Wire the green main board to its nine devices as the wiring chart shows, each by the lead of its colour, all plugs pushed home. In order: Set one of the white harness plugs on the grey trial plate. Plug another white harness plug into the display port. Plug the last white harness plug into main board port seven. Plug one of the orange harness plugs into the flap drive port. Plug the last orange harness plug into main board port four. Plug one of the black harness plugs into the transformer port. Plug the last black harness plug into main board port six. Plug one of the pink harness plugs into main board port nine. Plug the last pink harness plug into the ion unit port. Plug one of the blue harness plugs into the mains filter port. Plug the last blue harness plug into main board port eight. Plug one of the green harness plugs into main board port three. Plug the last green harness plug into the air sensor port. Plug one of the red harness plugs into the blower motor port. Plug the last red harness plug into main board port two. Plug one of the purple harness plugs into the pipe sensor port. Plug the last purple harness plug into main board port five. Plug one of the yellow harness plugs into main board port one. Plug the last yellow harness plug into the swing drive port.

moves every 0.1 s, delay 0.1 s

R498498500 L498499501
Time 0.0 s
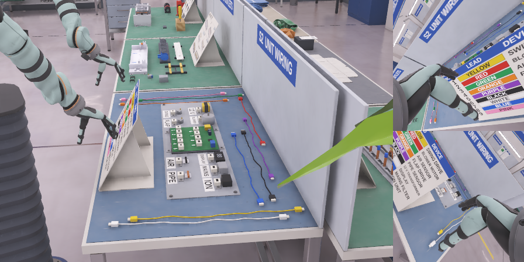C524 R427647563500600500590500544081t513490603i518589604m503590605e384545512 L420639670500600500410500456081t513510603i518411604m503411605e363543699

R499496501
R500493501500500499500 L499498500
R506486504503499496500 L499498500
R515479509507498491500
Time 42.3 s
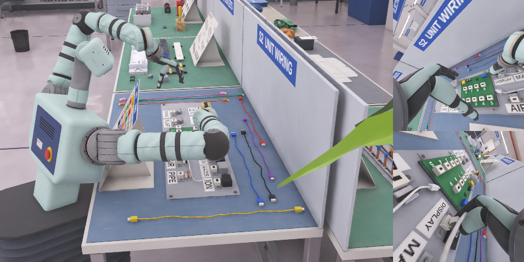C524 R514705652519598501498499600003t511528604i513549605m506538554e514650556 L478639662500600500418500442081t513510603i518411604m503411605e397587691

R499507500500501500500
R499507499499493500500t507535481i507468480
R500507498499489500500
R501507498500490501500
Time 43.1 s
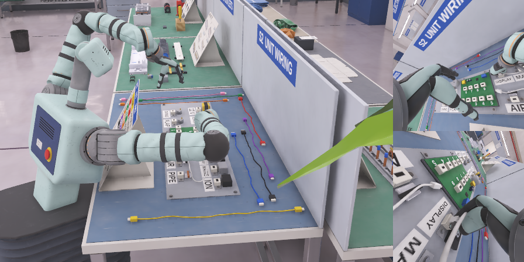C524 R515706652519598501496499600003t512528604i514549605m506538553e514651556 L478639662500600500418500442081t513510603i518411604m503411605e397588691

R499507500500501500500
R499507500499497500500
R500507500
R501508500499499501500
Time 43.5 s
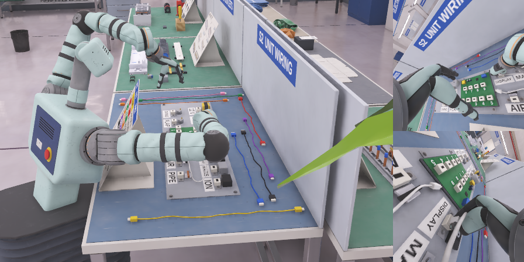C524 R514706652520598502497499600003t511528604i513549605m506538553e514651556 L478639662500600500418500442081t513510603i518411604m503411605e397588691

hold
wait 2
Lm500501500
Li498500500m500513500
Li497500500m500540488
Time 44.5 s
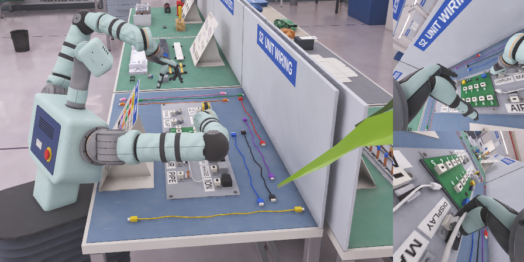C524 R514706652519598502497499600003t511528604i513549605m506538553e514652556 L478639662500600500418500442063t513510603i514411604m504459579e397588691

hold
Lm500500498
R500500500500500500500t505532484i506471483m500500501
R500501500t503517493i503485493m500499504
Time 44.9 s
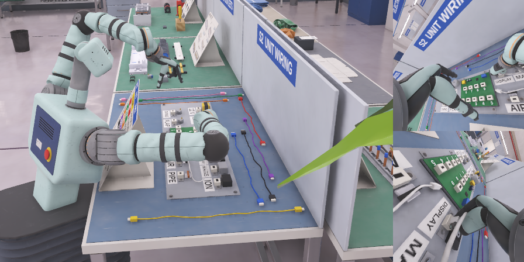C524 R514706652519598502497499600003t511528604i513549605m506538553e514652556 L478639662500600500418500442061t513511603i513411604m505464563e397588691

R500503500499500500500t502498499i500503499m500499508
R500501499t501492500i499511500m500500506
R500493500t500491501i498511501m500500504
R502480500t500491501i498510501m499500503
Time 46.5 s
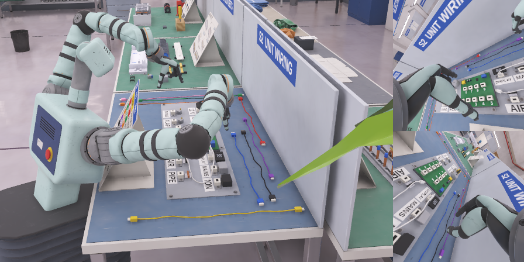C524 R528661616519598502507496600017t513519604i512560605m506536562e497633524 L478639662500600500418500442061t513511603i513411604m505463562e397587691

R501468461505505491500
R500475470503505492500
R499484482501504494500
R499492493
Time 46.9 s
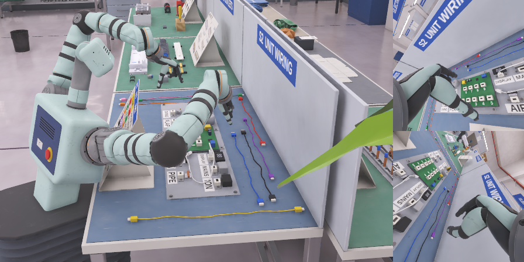C524 R529649600530595508512487598017t513519604i512560605m506536562e483631511 L478639662500600500418500442061t513511603i513411604m505463562e397587691

hold
R499499500500500500500
hold
hold
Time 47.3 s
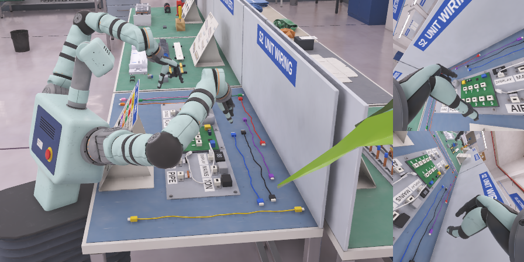C524 R530646597534594508514487598017t513519604i512560605m506536562e481631509 L478639662500600500418500442061t513511603i513411604m505463562e397588691

B500504497
B500514487
B500529474
B500542463
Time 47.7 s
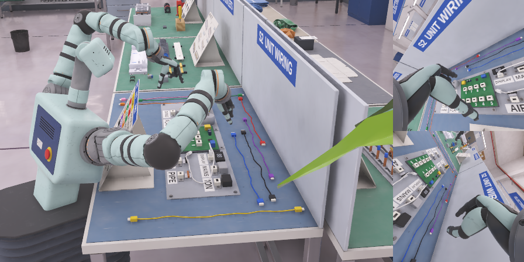C524 R529646595534594508516486598017t513519604i512560605m506536562e478630510 L478639661500600500417500444061t513511603i513411604m505463562e397587693

B501552455
B501556451
B501556451
B501551455
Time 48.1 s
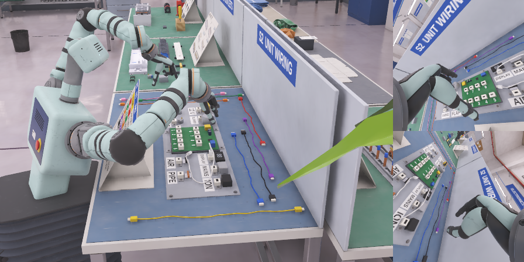C524 R514645596535594503528487595017t513519604i512560605m506536562e454630516 L473638668500600500411500455061t513511603i513411604m505463562e397588709

B501542463
B500529475
B500514488
B503508491
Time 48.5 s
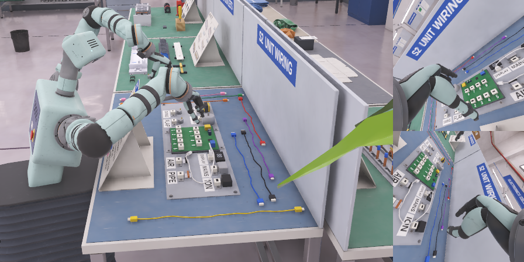C524 R504646597535594499539487591017t513519604i512560605m506536562e434631523 L470639673500600500406500465061t513511603i513411604m505463562e400588721

R501500495 B510515484
B518527471
B525538460
B530544454
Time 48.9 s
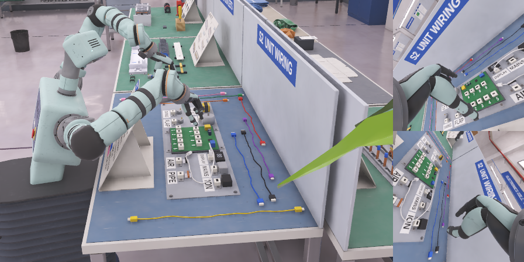C524 R503646594535594498544486589017t513519604i512560605m506536562e430630528 L474638671500600501404500470061t513511603i513411604m505463562e407588727

B532547451
B531545452
B527540457
B521531466
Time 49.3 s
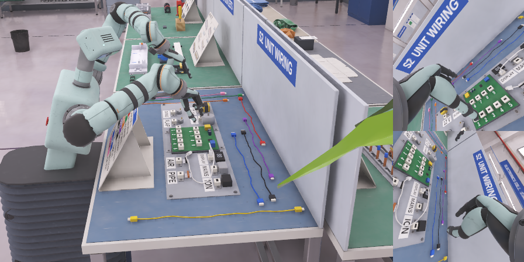C524 R503646600534594492556487582017t513519604i512560605m506536562e420631542 L485639681500600500401500484061t513511603i513411604m505463562e426588742

B514520478
B506509491
hold
hold
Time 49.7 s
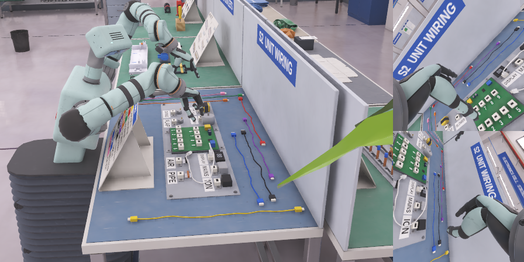C524 R503646601533594490562487578017t513519604i512560605m506536562e415631549 L491639683500600500400500491061t513511603i513411604m505463562e436587748

hold
hold
hold
hold
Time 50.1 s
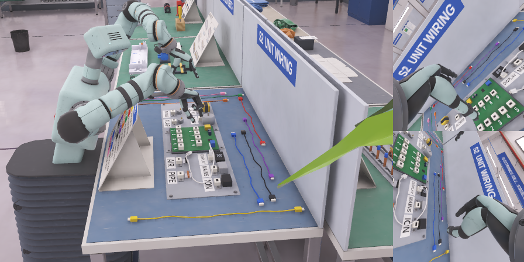C524 R502646599533594490562486578017t513519604i512560605m506536562e416630549 L490639681500600500400500491061t513511603i513411604m505463562e436587748

hold
L498499500501500501500i500501500
L500502498504501505500t500494501i500506501e512506491
L502505495508501511500t500489501i500511501e521511483
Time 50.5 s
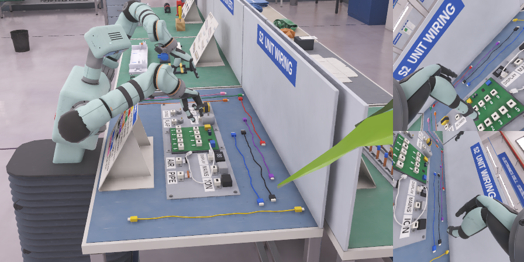C524 R502646600533594490562486578017t513519604i512560605m506536562e416630549 L491639682500600500400500491061t513511603i513411604m505463562e436588748

L502511495511501518500t500488501i500515501e530518478
L501515497512502524500t500487500i500514500e536525476
L499519499510502527500t500488500i500513500e535530479
L497522500507502526500t500488500i500512500e528528481
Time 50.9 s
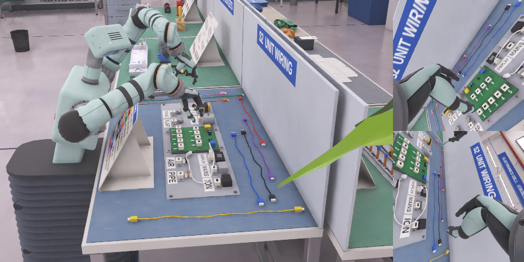C524 R502646600533594490562486578017t513519604i512560605m506536562e416630549 L491643680479597514402480492043t513500605i513425605m505463562e447595740

L496521499503503520500t500487500i500511500e522524486
L495519496501505514500t500489500i500505500e525531495
L496527489500510509500t500499500i499500500e528538494
L498536480499515504500t500494499i500510498m500500499
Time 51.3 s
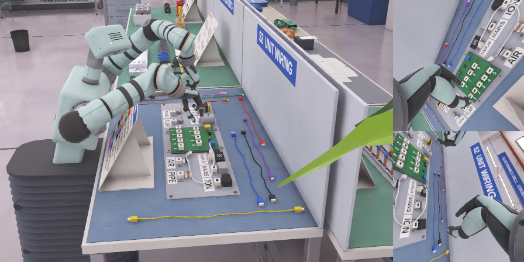C524 R502646600533594490562486578017t513519604i512560605m506536562e416631549 L489653679447581524416446494019t513484605i513440605m505463562e459607734

L499540471499518495500t500499500i500502500m500501500
L500540465500520487500t501492499i501507499m500500499
L502539465501520482500t501481495i502516495m500500498
L503540468501518480500t499500500i500498500m500500501
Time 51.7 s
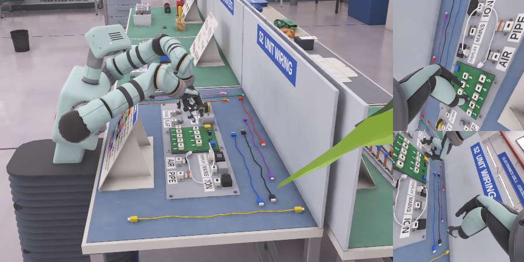C524 R502646600533594490562487578017t513519604i512560605m506536562e416631549 L489668669455582535416448513014t513480604i513444605m505464562e467620727

L504545472501515482500t499505501m500500501e508534478
L504548477501512484500e506533479
L502541486500508489500i499495501e504525487
L500529495
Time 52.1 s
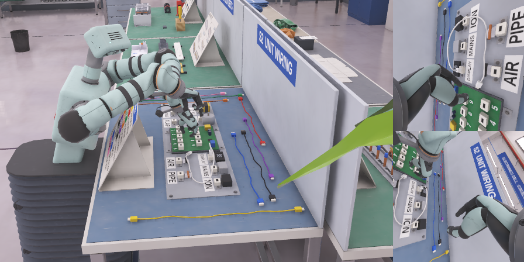C524 R502646600533594490562486578017t513519604i512560605m506536562e416630549 L493690655490588546411472535012t512478604i513443605m505464562e469633717

L499515499499501498500
L499505501
L499501501500501499500
hold
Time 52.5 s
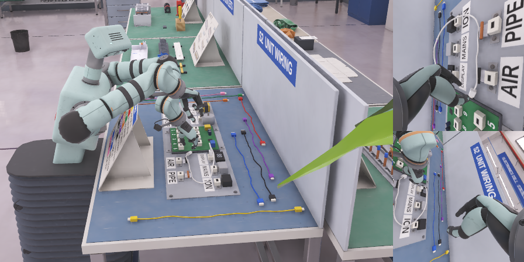C524 R502646600533594490562486578017t513519604i512560605m506536562e416631549 L493699653495589546411476538015t512480604i513442605m505464562e470638715

hold
hold
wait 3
L498497502
L498496502
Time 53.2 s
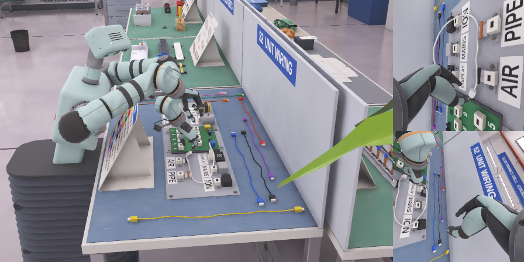C524 R502646600533594490562486578017t513519604i512560605m506536562e416631549 L493699653496589546411476538015t512480604i513442605m505464562e470638715

hold
hold
L500507505500499500500
L501516509
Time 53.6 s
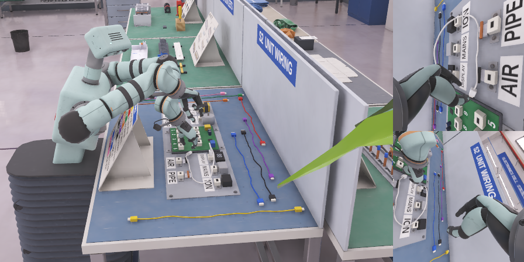C524 R502646600533594490562486578017t513519604i512560605m506536562e416631549 L493699653496589546411476538015t512480604i513442605m505464562e470638716

L500519510
L499518508
L499514506
L498510505
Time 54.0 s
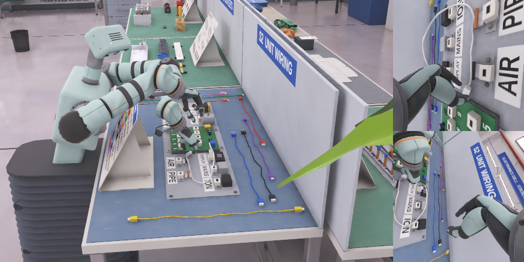C524 R502646600533594490562486578017t513519604i512560605m506536562e416631549 L494707657496589546410476537015t512480604i513442605m505464562e472642718

L498504503
hold
hold
L499501502
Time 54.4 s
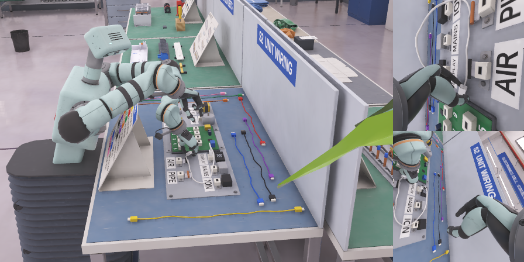C524 R502646600533594490562486578017t513519604i512560605m506536562e416631549 L493709658496589546410477538015t512480604i512442605m505464562e472643719

Lt500497500i500501501
Lt500494500i500503501
hold
Lt500495500i501505500
Lt500496500i501506500
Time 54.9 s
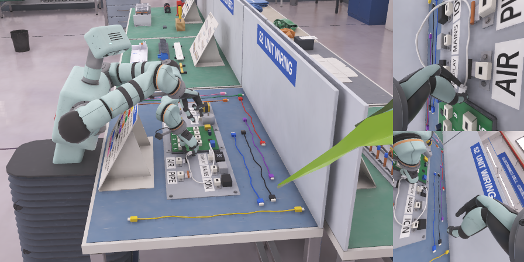C524 R502646600533594490562486578017t513519604i512560605m506536562e416631549 L494709658496589546410477538009t512476604i512444606m505464562e472643719

Lt500496500i501506500
Lt500496500i501505500
Lt500499500i500502500
Lt501495498i501505498m500500499
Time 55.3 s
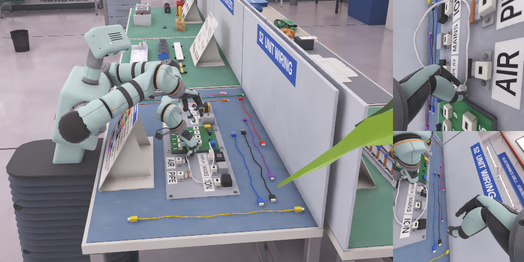C524 R502646600533594490562486578017t513519604i512560605m506536562e416631549 L494709658496589546410477538004t513472605i513449606m505464562e472644719

Lt501491497i502509497m500500497
Li502509497
Lt500490497i501509497m500500497
Lm500500497
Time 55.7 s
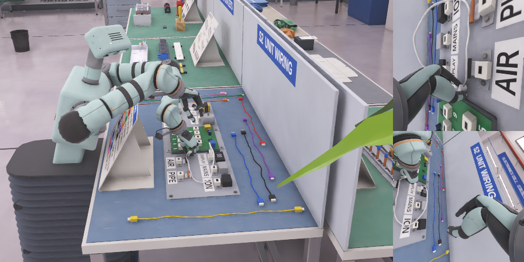C524 R502646600533594490562486578017t513519604i512560605m506536562e416631549 L494710658496589546410476537002t513472604i514451605m505463560e472644719

hold
Lm500500497
L499497501
L499484501500500499500
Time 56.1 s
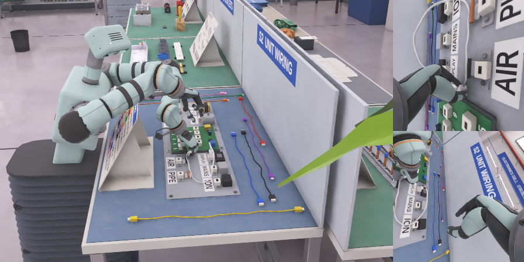C524 R502646600533594490562486578017t513519604i512560605m506536562e416631549 L494710658496589546410476537002t513471604i513451605m505463557e472644719

L501467500498501497500t501492498i501507498m500500498
L506450499494505493500t501495499i501504499
L511440499490509489500t501496499i501503499m500499499
L517441497486514484500i501504499m500500501
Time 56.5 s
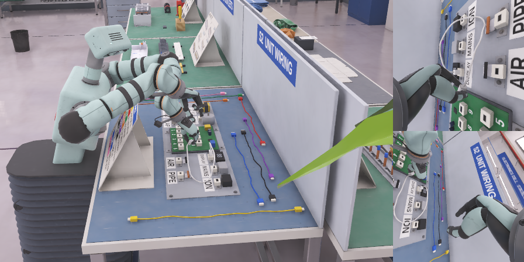C524 R502646600533594490562486578017t513519604i512560605m506536562e416631549 L496694657505591540411486543002t513472605i513450605m506463554e472636722

L522448495484517481500t500494498i500505498
L524456493484520480500t500493498i500506498
L524462491485521478500i501507498m500500499
L522467490487522477500t501492498i501508498m500499498
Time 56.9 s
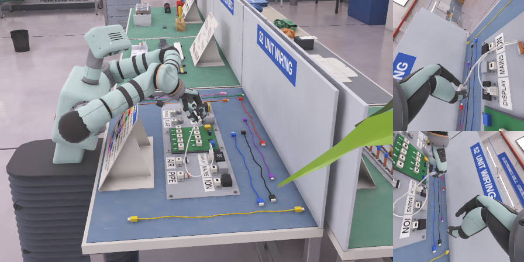C524 R502646600533594490562486578017t513519604i512560605m506536562e416631549 L505674654534592517424517562002t513471604i513450605m506463555e472633736

L519470489490524477500t501491497i501509497
L516472488492524477500
L513473488493524476500t501490497m500500499
L509476488495524475500
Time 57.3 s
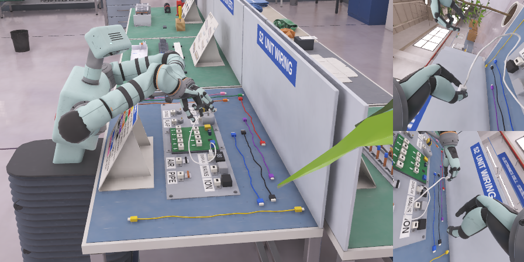C524 R502646600533594490562486578017t513519604i512560605m506536562e416631549 L516659647566573483465550579002t513471604i513451605m506462554e473641746

L505477489498524475500
L499479490500524475500
L495482492501524475500
L490486495503524476500
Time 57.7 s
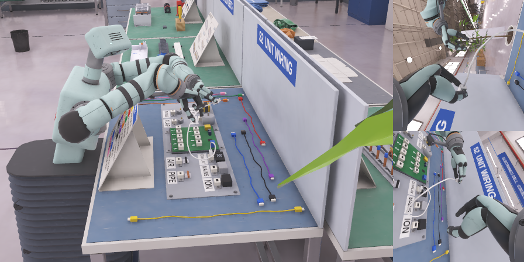C524 R502646600533594490562486578017t513519604i512560605m506536562e416631549 L518648641577546456514555582002t513471604i513451605m506462553e473645751

L485488497505524476500
L480492500506523476500
L475496504507523476500
L472500508508524477500
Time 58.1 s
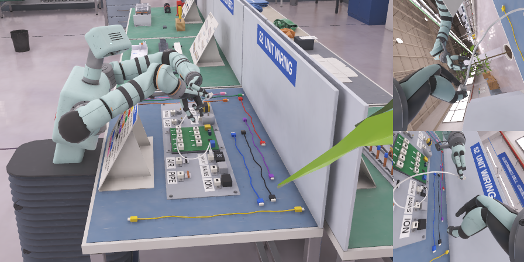C524 R502646600533594490562486578017t513519604i512560605m506536562e416631549 L512643639572525435554538575002t513471604i513451605m506462553e472642755

L469505512510525478500
L466510517511525479500
L465514521511525480500
L465518526511526481500
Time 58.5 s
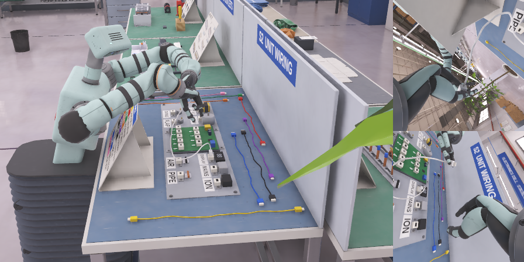C524 R502646600533594490562486578017t513519604i512560605m506536562e416631549 L496646644548514413587501549002t513471604i513451605m506462553e469636760

L465522530512527482500
L467526534513528483500
L468529537513528485500
L470531541513529486500
